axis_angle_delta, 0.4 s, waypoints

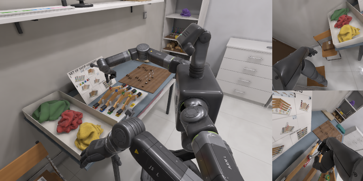R 589 -344 175, 1 0 -100, -12 -99 0, 10, tips 17 29 106, 17 65 108, 6 44 74, -10 40 66, -22 39 60. L 356 382 294, 0 0 -100, -100 0 0, 96, tips 15 12 123, 21 -106 124, 4 -106 125, -13 -107 122, -28 -104 102. Base. Camera 186 653 806, 15 -81 -57, -98 -18 0

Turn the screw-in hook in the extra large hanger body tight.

right position: -0.1 0.2 0.0; rotation: -0.04 0.08 -1.00 7.2; gripper: 1.0; thumb: 0.1 0.1 0.0; index: 0.0 0.0 -0.1; middle: 0.0 0.0 0.0; little: 0.1 0.0 0.0
left position: 0.1 0.1 -0.1
base: 0.0 0.0 0.0
